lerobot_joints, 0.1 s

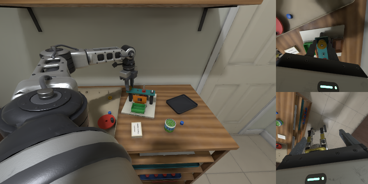R joints 138 45 -107 108 -53 97 -120, 361 -181 365, 0 0 -100, 0 -100 0, 110. L joints 78 87 -82 89 -91 86 113, 372 529 129, 0 0 -100, 93 36 0, 35. Torso joints 448. Base. Head 53 37. Camera 92 70 495, 48 64 -60, 80 -60 0
{"right_j1.pos": 138.1, "right_j2.pos": 44.8, "right_j3.pos": -107.3, "right_j4.pos": 107.5, "right_j5.pos": -53.2, "right_j6.pos": 97.4, "right_j7.pos": -120.1, "right_grip.pos": 100, "left_j1.pos": 77.7, "left_j2.pos": 87.3, "left_j3.pos": -81.5, "left_j4.pos": 89.2, "left_j5.pos": -90.5, "left_j6.pos": 86.2, "left_j7.pos": 112.9, "left_grip.pos": 32, "t1.pos": 447.8, "forward.pos": 0.0, "left.pos": 0.0, "turn_left.pos": 0.0, "pan.pos": 53.3, "tilt.pos": 37.1}

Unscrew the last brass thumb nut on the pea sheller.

{"right_j1.pos": 138.1, "right_j2.pos": 44.8, "right_j3.pos": -107.3, "right_j4.pos": 107.5, "right_j5.pos": -53.2, "right_j6.pos": 97.4, "right_j7.pos": -120.1, "right_grip.pos": 100, "left_j1.pos": 76.6, "left_j2.pos": 87.5, "left_j3.pos": -80.3, "left_j4.pos": 89.2, "left_j5.pos": -90.5, "left_j6.pos": 86.2, "left_j7.pos": 86.3, "left_grip.pos": 32, "t1.pos": 447.8, "forward.pos": 0.0, "left.pos": 0.0, "turn_left.pos": 0.0, "pan.pos": 53.2, "tilt.pos": 37.1}
